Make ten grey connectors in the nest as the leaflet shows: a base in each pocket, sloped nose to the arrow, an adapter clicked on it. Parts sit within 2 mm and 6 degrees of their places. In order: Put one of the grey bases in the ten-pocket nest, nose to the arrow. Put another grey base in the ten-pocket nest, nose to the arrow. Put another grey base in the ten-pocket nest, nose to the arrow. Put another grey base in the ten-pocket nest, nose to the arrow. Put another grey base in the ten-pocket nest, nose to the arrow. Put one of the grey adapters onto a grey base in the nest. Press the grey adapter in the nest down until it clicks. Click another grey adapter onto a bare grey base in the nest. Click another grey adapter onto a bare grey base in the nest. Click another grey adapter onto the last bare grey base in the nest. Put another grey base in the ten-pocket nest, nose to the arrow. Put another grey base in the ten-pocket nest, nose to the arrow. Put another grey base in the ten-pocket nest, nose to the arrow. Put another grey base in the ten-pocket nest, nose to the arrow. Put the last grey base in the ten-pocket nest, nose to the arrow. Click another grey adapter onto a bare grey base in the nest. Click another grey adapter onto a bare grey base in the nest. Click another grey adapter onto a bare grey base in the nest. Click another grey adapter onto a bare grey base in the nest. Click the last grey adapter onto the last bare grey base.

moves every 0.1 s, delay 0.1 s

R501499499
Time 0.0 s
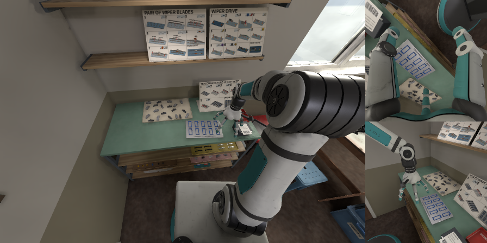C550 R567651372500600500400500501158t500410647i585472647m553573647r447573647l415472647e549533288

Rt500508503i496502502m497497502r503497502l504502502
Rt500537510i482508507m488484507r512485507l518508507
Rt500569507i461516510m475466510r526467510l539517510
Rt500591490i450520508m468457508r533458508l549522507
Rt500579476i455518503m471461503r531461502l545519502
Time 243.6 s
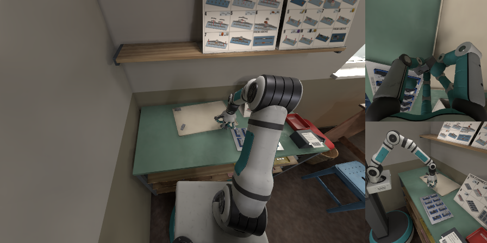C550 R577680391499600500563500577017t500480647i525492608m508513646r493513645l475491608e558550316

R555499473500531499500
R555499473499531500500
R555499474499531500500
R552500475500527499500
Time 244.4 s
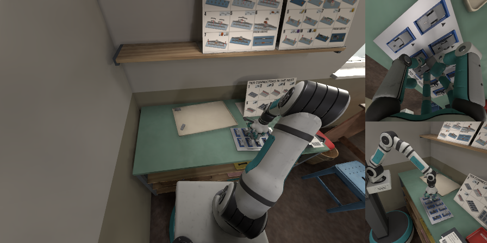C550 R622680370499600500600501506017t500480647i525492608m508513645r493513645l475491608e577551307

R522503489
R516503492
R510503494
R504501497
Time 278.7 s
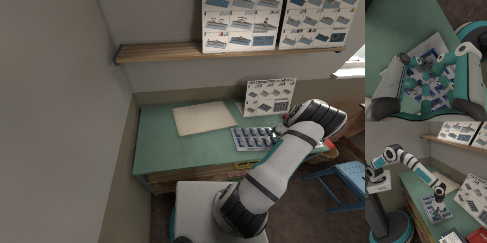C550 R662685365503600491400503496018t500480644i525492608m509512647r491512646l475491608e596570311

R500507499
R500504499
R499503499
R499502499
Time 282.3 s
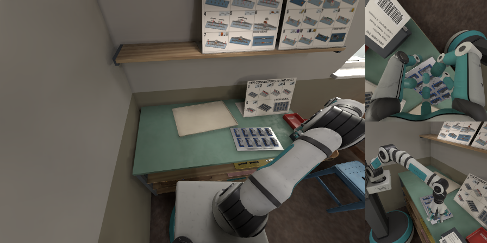C550 R683661353503600491400502496038t500473647i525492608m515522647r484522647l475491608e602568302

hold
hold
hold
hold
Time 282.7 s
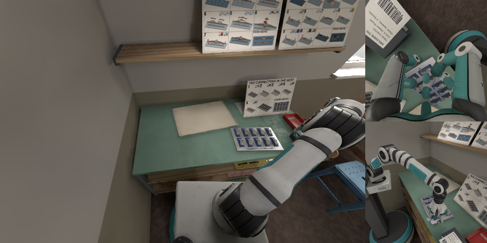C550 R683661353503600491400503496038t500473647i525492608m515522647r484522647l475491608e602568302

hold
hold
hold
hold
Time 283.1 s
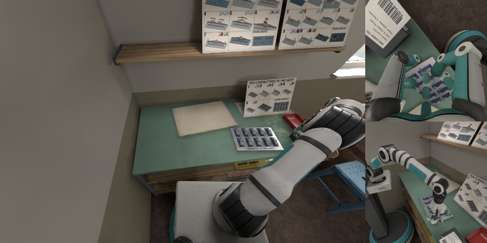C550 R683661353503600491400503496038t500473647i525492608m515522647r484522647l475491608e602568302

done
